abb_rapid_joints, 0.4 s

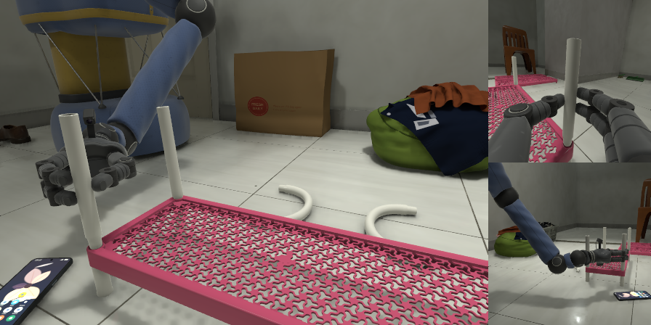R joints 55 -14 130 87 -67 -24 35, 700 -677 181, 74 -67 -1, -67 -74 -1, 16, tips 0 -19 176, 15 20 177, -15 20 177. Torso joints 198. Camera 1091 -924 340, -45 83 -31, 88 47 -3
MoveAbsJ [55.0,-14.2,130.4,87.2,-67.3,-24.3,35.5], vmax, fine, tool0;
g_MoveTo 15.7;
Set_thumb [0.0,-18.5,175.6];
Set_index [15.2,19.7,177.5];
Set_middle [-15.2,19.8,177.5];
Set_torso [198.5];

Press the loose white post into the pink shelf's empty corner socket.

MoveAbsJ [54.2,-14.0,130.3,86.0,-67.2,-23.7,35.0], vmax, fine, tool0;
g_MoveTo 0.8;
Set_thumb [0.0,5.2,164.7];
Set_index [15.2,-0.3,169.5];
Set_middle [-15.2,0.7,170.2];
